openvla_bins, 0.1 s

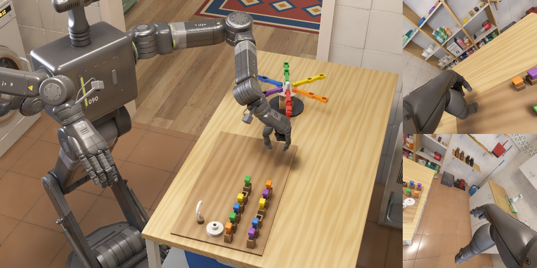R -259 86 1452, 3 78 63, 68 45 -58, 96, tips 15 -12 123, 21 106 124, 4 106 125, -13 107 122, -28 104 102. L 247 41 1877, 3 77 64, -97 -13 20, 17, tips 15 -24 124, 15 -70 125, 7 -43 74, -10 -39 65, -21 -38 59. Base. Camera 1352, -3 -78 -63

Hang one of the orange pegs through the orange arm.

128 128 128 128 128 128 255 128 128 128 128 128 128 128 128 128 128 128 128 128 128 128 123 140 116 129 130 130 46 128 128 128 128 128 128 128 128 128 128 128 128 128 128 128 128 128 128
